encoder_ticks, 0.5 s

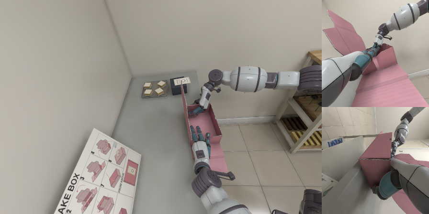R joints 39 28 -23 67 94 -63 -143, 795 -213 831, 73 34 -59, -42 91 0, 4, tips 19 50 151, 30 73 153, 6 75 154. L joints 39 36 -57 89 90 -25 -40, 644 10 795, 12 -45 -89, -56 71 -44, 35, tips 74 -128 92, 38 -177 119, 7 -189 126. Torso joints 561. Base. Camera 532 407 1549, 44 -57 -69, -87 -47 -17
2487,2369,1787,2810,3115,1326,424,4,19,50,151,30,73,153,6,75,154,2493,2463,1402,3057,3072,1767,1593,35,74,-128,92,38,-177,119,7,-189,126,561,0,0,2048

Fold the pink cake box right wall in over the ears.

2444,2376,1806,2854,3107,1375,448,0,25,79,137,29,54,145,6,63,149,2497,2445,1423,3017,3155,1708,1484,35,73,-128,92,38,-177,119,6,-189,126,562,0,0,2048
